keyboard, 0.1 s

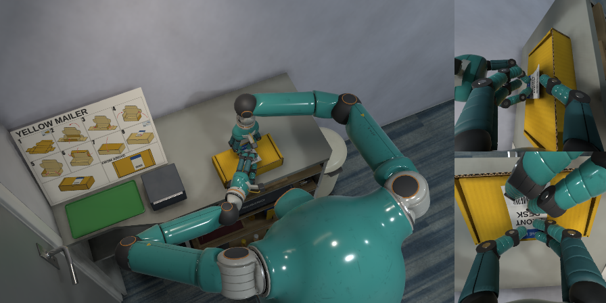R 9 1410 773, -2 100 -7, -91 -4 -40, 10, tips 0 -14 144, 12 12 146, -12 15 145. L 34 1393 712, 35 29 89, 18 91 -37, 28, tips 0 24 145, 12 -21 146, -12 -21 147. Base. Camera 2332, -3 88 47, 100 4 0

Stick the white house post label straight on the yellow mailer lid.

R> x10 L> z2
